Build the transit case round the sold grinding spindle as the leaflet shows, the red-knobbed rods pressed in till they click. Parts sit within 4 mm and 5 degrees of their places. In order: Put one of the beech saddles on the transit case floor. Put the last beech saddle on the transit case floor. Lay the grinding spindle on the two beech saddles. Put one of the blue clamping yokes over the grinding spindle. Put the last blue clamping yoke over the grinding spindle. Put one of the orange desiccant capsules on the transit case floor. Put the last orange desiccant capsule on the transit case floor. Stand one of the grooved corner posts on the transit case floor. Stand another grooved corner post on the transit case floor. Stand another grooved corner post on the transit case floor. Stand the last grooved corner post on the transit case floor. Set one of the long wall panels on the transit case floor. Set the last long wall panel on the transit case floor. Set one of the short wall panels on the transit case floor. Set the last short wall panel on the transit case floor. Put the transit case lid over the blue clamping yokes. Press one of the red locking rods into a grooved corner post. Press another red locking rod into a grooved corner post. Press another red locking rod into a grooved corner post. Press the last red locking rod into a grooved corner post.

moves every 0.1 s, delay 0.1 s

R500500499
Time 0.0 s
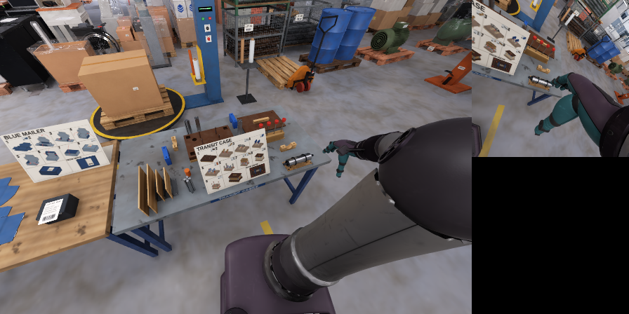C550 R597628351500600500494500600096t515488623i521606624m504606625r487607622l472604602e549529271

hold
Ri501500500r500489501l500498501
Ri502500500m501500500r500458494l502476507
Rm502500500r502437467l506446496
Rm502500500r503451448l507440468
Ri501500500l505464455
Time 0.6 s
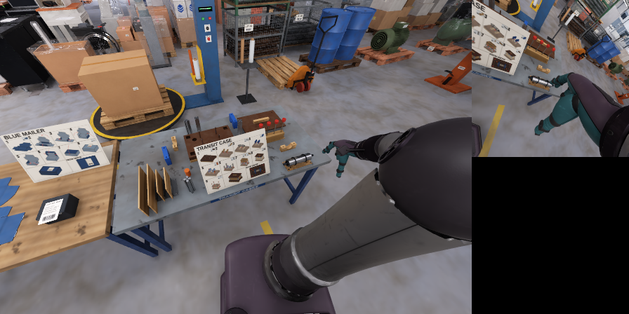C550 R597628351500600500494500600096t515488623i523605624m505606625r489548601l476560605e549529271

Rl501490466
Rl500501485
Rr500500498
Rr500501496l500501497 B503501500
Rr500501496 B510504500
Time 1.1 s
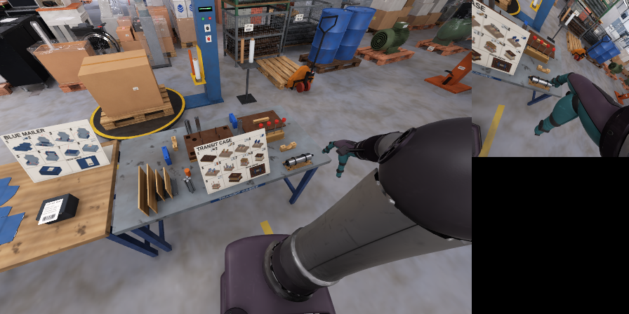C550 R597628351500600500494500600096t515488623i524605624m506606625r490539569l479539561e549529271

Rr500500498 B521507500
Rr500500499 B531511500
B540514500
B548517500
B555519500
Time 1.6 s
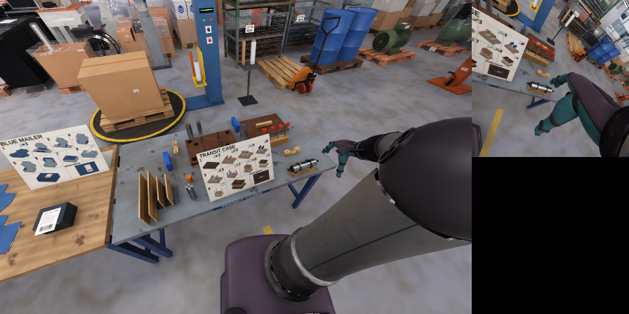C550 R597628351500600500494500600096t515488623i524605624m506606625r490540566l478539559e550529269

B560520500
B563521500
B564522500
B563522500
B561521500
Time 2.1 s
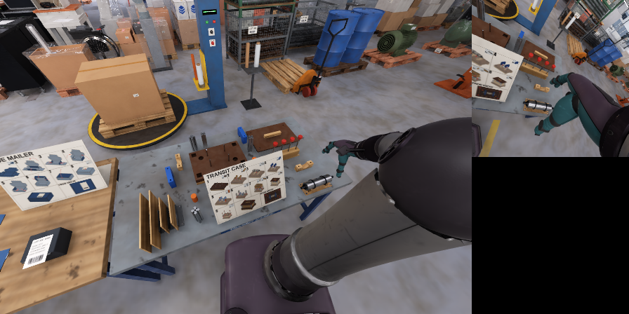C550 R597628351500600500494500600096t515488623i524605624m506606625r490540566l478539559e551529268

R500499499 B557520500
B552518500
B545515500
B537512500
B527509500
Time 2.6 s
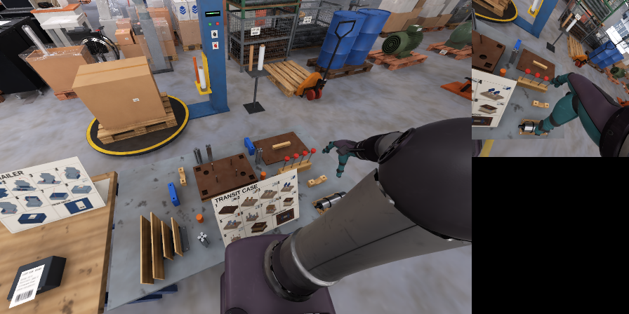C550 R597628351500600500494500600096t515488623i524605624m506606625r490540566l478539559e550529268

B517506500
hold
hold
hold
R501491500t500511501i500485501m500488500 B501500500
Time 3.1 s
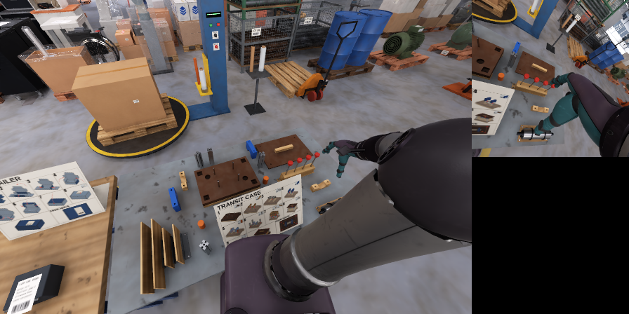C550 R597627351500600500494500600096t515488623i524605624m506606625r490540566l478539559e549529271

R501485503
R510490509500497498500t500513501i500488500m500488500
R521504516500494496500t500512500i500489500m500488500
R532525523501491494500t500512500i500495500m500488500
R536544527501490493500t500504500i500496500m500495500
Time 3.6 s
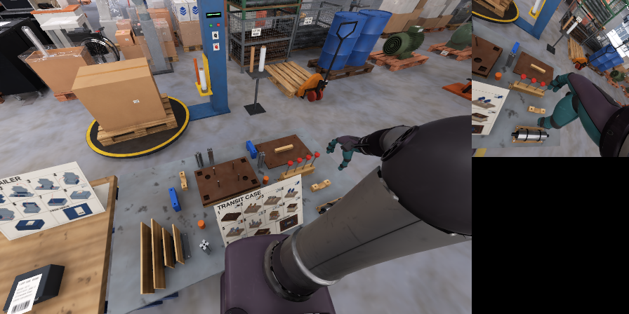C550 R601626355503600500490500599066t515506625i524585626m506588625r490540566l478539559e551530272

R536557528502490493500t500504500i500498500m500496500
R534563526502490493500t500510499i500494499m500495499r500500499l501500499
R531566523502491494500t500503500i500498500m500498500r500501500l501500500
R529567522502492494500t501513499i500493500m500493499r500500499l500500499
R526569520502492495500t500497500i500502500m500501500r500500501l500500501
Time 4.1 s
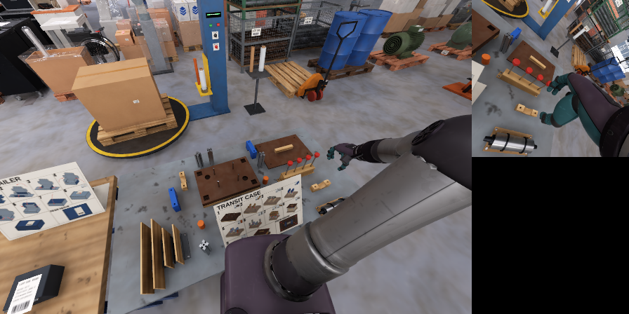C550 R617652367512599503475500597048t515516624i524579625m506580625r490540566l479539559e580542288

R525571518502493495500
R522572516502494495500i500504500
R519573514502495496500
R516574511502495496500
R513573509
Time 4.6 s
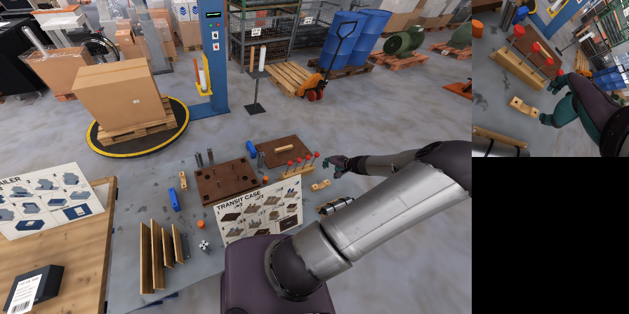C550 R625679374517598506467500594054t515512624i524582625m506581625r490540567l479539560e598559294

R509568506501497497500
R505559504
R502546502
R501533500
R500519499
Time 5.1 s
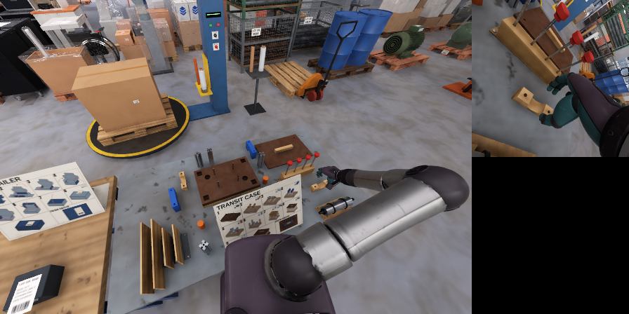C550 R629705376519598507463500593054t515512624i524582625m506581625r490540567l479539560e612582298

R500509499
hold
R499500499
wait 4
R498498498
hold
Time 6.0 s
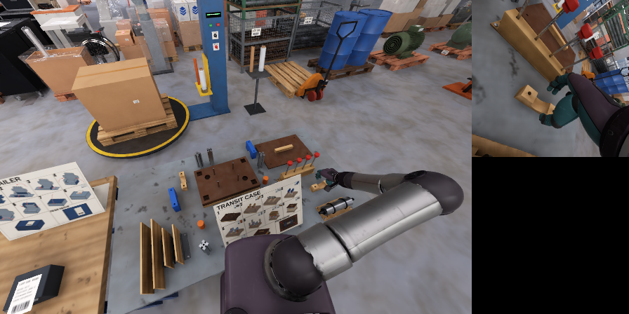C550 R629709376519598507464500593054t515512624i524582625m506581625r490540567l479539560e615587297

R498498498
hold
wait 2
R500508499t500506500i500495500m500496500
R500518499
R500527498t500506500i500495500m500496500
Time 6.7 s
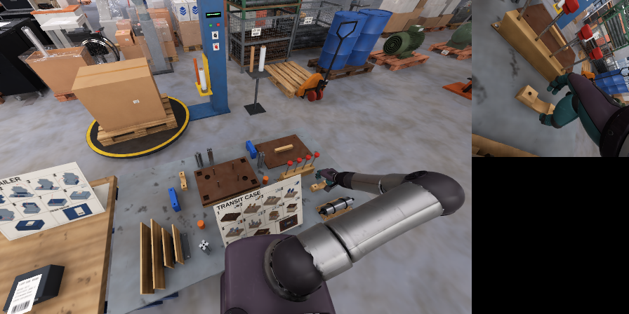C550 R629709376519598507463500593052t515513624i524581625m506580625r490540567l479539560e615587297

R500528499501500500500t500504500i500495500m500496500
R499523499t500503500i500495500m500496500
R499516499t500503500i500495500m500496500e504516501
R499509499t500503500i500495500m500496500e501508502
Rt500503500i500495500m500496500e500503502
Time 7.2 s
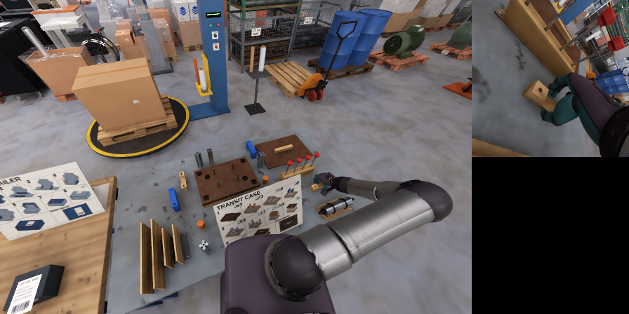C550 R629719376519598508463500593037t515521624i524572625m506573625r490540567l479539560e618597297

Rt500504500i500495500m500496500
Rt500504500i500495500m500496500
Rt500504500i500495500m500496500
Rt500499500i500500499m500496500
Rt500501500i500498499m501500500r500500499
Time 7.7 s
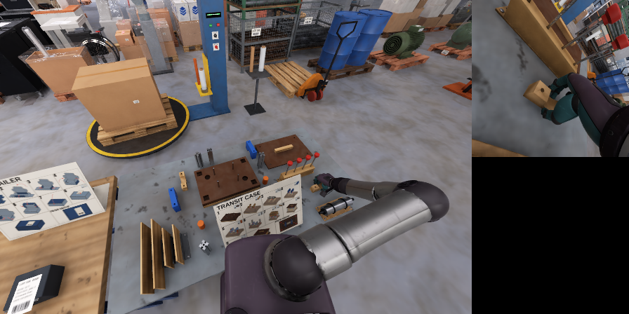C550 R629720376519598508463500593027t515524625i524566626m506567625r490540567l479539560e618598297

R500498499t500509498i499495499m500498499r500500498l500500499
R499489499t501517496i499492498m500495498r500500497l500500497
R499478499t502520494i499490497m499492497r500500497l501500497
R496462499500499500500t502518495r500500497
R494450499500498500500t502518495i498489497r500500497l501501498
R487438500500495500500m500492497r500500497l500500498
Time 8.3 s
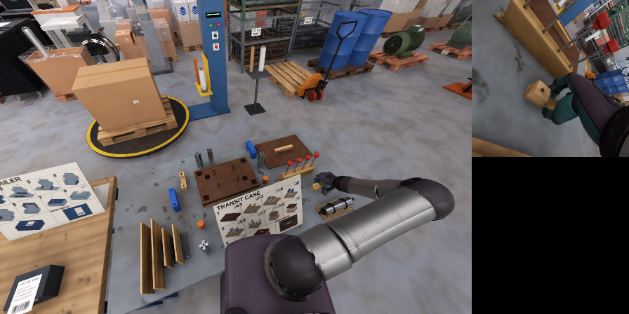C550 R628715376519598508463500593025t515526624i524566625m506567625r490540563l479539557e617593297

R480431501500493500500r500500497l500500498
R469429502500490500500r500500497l500500498
R459433503500486500500e461442502
R450440503499483500500r500501498l500501498e460449503
R443447504499480500500e462457503
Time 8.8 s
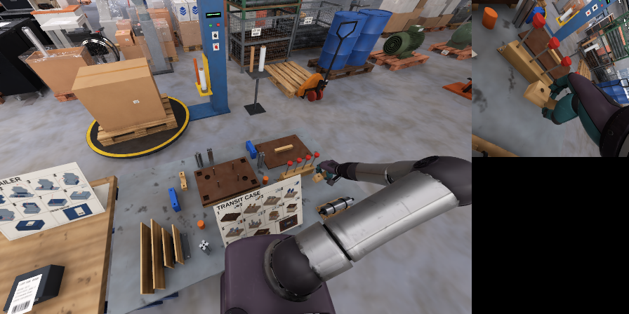C550 R620688377519598511453499588025t515526624i524566625m506566625r491540559l479540553e606569296

R437456505499478500500e466465502
R432464505500476501500t503518495r499501499l500501499e470472503
R429472506500475501500
R428478506500475500500
R427484506500475500500t502518495r500501499
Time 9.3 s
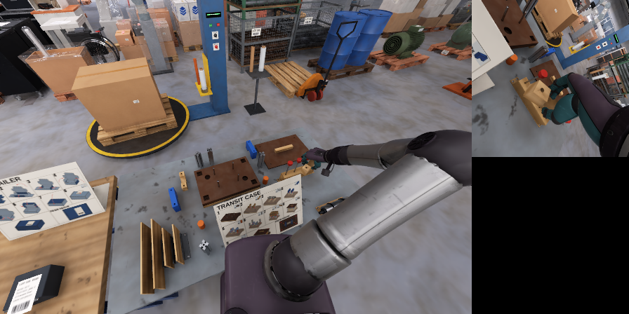C550 R594670379515598515428500570025t515526624i524566625m506566625r490541557l478541552e592554297

R426488506500474500500
R426493506500474500500
R425497506500474500500
R425501506500474500500
R426504506500474501500
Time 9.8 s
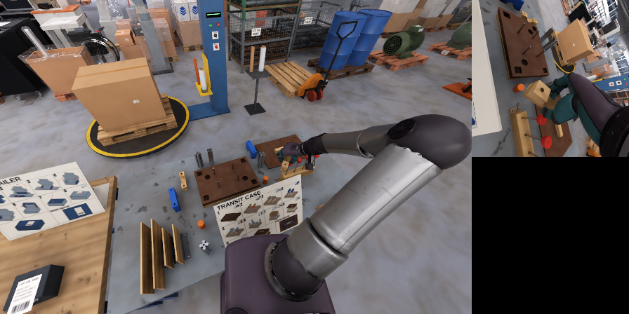C550 R563666382509598519408500539025t515526624i524566625m506566625r490542556l478542551e584552303

R426507506500474501500e481511533
R427510506500474501500
R427514506500474500500
R428517507500474500500
R429521507500475500500
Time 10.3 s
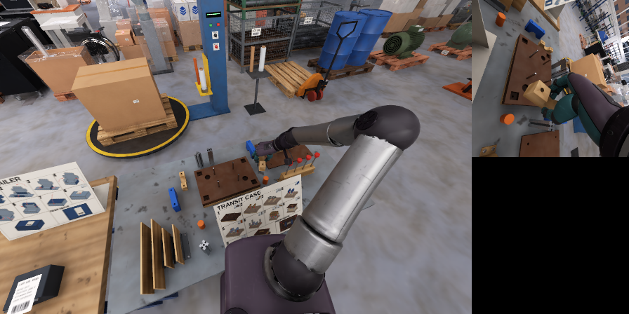C550 R533669385500598521400500502025t515526624i524566625m506566625r490542556l478542551e576556317

R431524506500476500500
R439528505500479500500
R450530504501482500500
R467530502501488500500
R482526500
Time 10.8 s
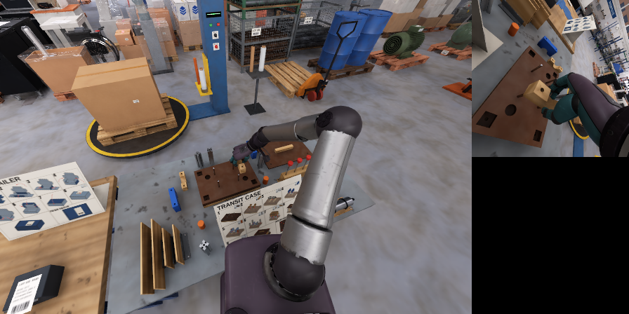C550 R505680388494598520405500469025t515526624i524566625m506566625r490542556l478542551e565568333

R493517499
R498508499500499501500
hold
hold
hold
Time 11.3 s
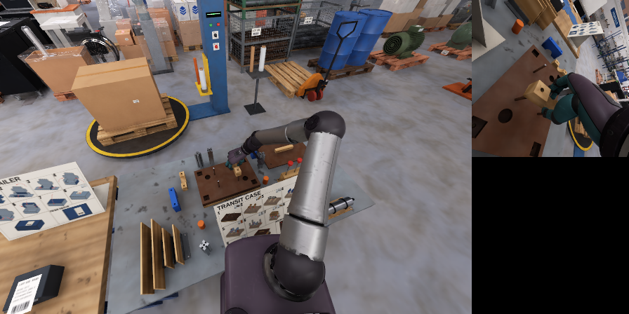C550 R500687388492598519407500464025t515526624i524566625m506566625r490542556l478542551e563575338

hold
hold
R501499499
R502499499
hold
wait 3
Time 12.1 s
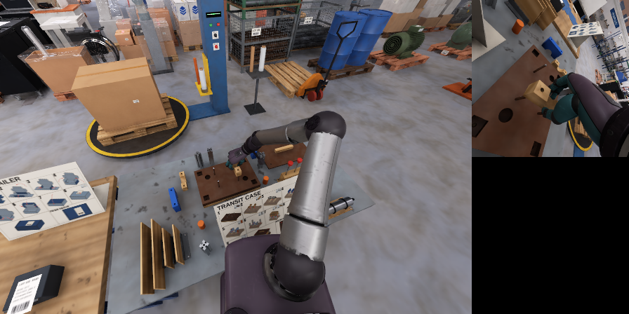C550 R501687388492598519407500464025t515526624i524566625m506566625r490542556l478542551e563575338

R502501501499501500500
R504504502498502500500
R504505502
R502504500
R501504500
R500504499t501518495i499490497r500501500
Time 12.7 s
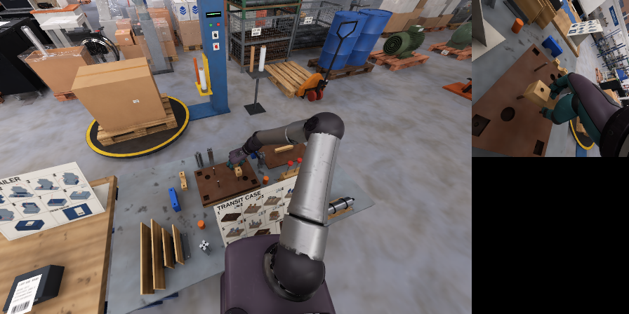C550 R502689389493598518406499465025t515526624i524566625m506566625r490542556l478542551e563576338

R501506499e497504503
R501506499
hold
hold
hold
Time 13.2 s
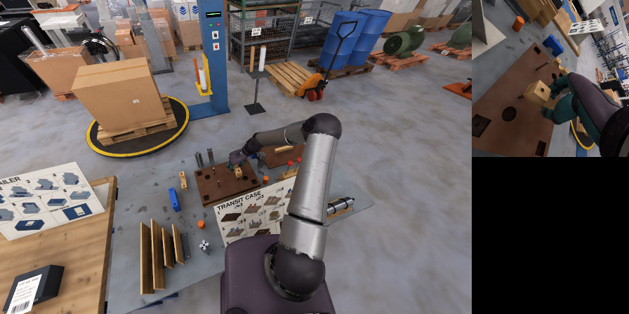C550 R502691389493598518406499465025t515526624i524566625m506566625r490543556l478542551e563578339

hold
R500508499
R500518499
R500530499
R501537499
R501535499
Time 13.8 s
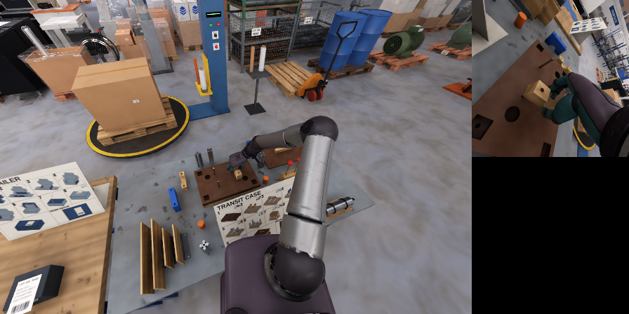C550 R502699389493598518406499465025t515526624i524566625m506566625r490543556l478542551e563584342

R500528499
R500516499
hold
hold
hold
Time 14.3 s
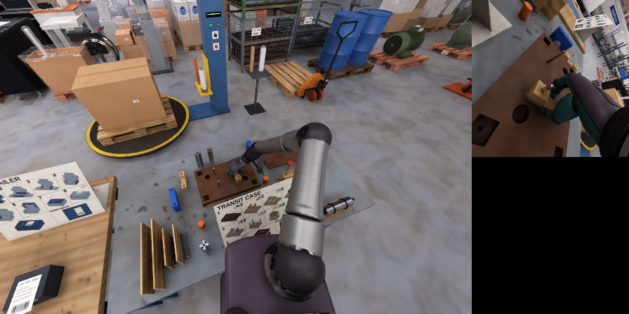C550 R502707389493598518406499465025t515526624i524565625m506566625r490543556l478542551e563590344

Rt501509498i499495499m500496499
R501498499t501500500i500500501m500499500
R501490499t500498500i500502500m500502500
R500480499t500496500i500504500m500504500
R498464499t500490500i500512499m500511500r500499502l500499501
R492453498t500488500i500514499m500513500r500498504l500498504
R474451497i500510500m500510500r500499503l500499503e482464489
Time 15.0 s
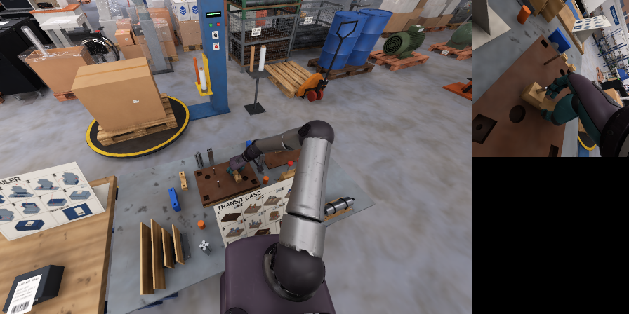C550 R502701389492598518406499465036t515520624i524572626m506572625r490543557l478541552e563585343

R454456495t500496500r500499506l501498503e470469493
R436467493l501499504e459479499
R427478492r500499505
R423488492501500500500r500500502l500501503
R421496492r500500502l500500502
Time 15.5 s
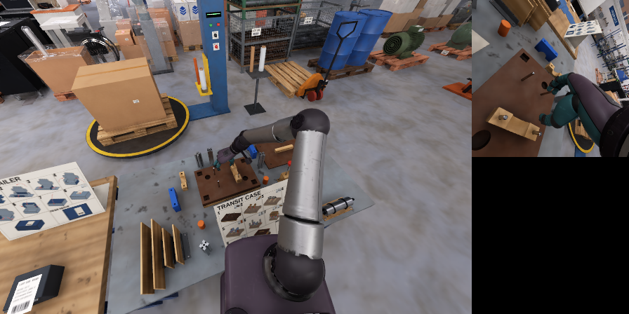C550 R483685388493598518406499465055t515512624i524582626m506582625r490540564l479539558e552574340

R421502491r500500501
R422508491501499501500
R423513492
R424519492
R427526492501500500500e439533501
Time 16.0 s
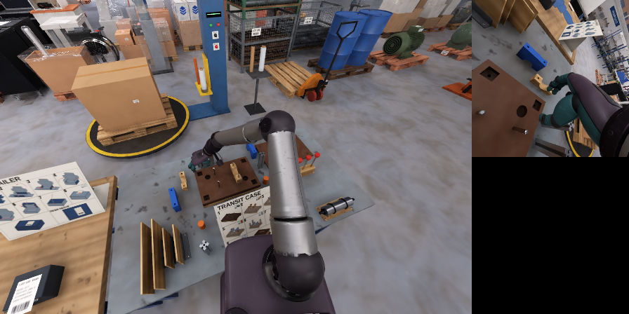C550 R451686384493598518407500465055t515512624i524582626m506582625r490540566l479539560e530579343

R432532492
R444538493
R458541495
R476538497
R488531498501500501500
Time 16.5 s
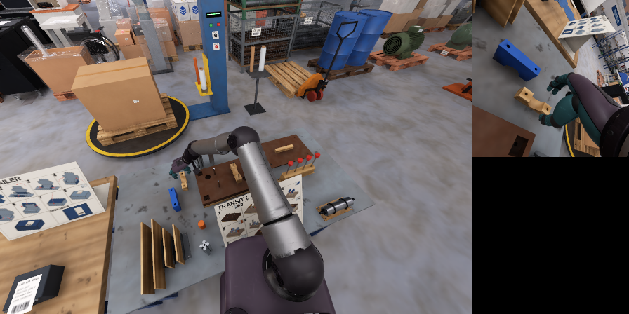C550 R424700382493598519407500464055t515512624i524582626m506582625r490540566l479539560e508595343

R496519499
hold
hold
hold
hold
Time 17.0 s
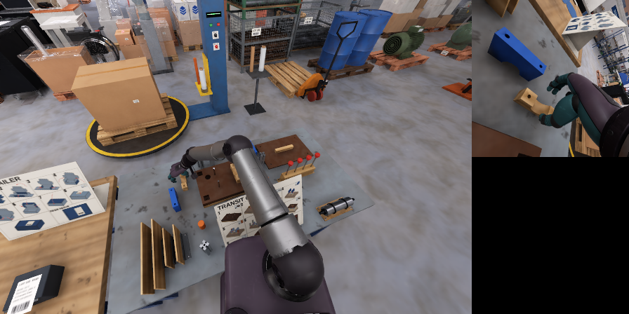C550 R421709382492598519407500464055t515512624i524582626m506582625r490540566l479539560e505602344

hold
R504501502t500505500i500495500m500495500
R507505504
R507511504t500501500i500499500m500499500
R505516502t500505500i499498500m500498500r500500499l500500499
R502522499t500502500i500499500r499500500l500501500
